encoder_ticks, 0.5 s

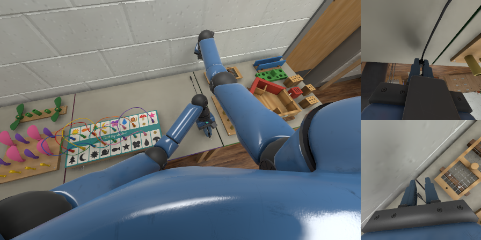R joints 5 59 35 -8 -65 -151, 829 -311 158, 46 -16 -87, -51 -85 -11, 23. L joints -48 28 73 28 -105 61, 338 -227 50, -41 -24 -88, 15 -97 19, 11. Torso joints 603. Base. Camera 93 -13 768, 45 -9 -89, -20 -98 0
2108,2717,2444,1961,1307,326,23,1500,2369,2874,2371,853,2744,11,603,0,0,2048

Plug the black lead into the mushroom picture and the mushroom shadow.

2068,2515,2630,1920,1512,249,23,1509,2171,3243,2172,852,2519,0,603,0,0,2048
